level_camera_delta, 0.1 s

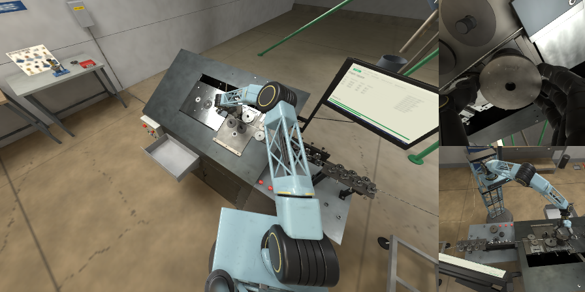R 134 781 976, 45 69 57, -36 -44 82, 98, tips 0 -64 176, 30 49 178, 0 58 179, -30 50 178. Base. Camera 1939, 0 80 61, 100 0 0

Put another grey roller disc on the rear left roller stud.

R500500501500500500485t500526498i500488498m500489500r500489499 B500500500
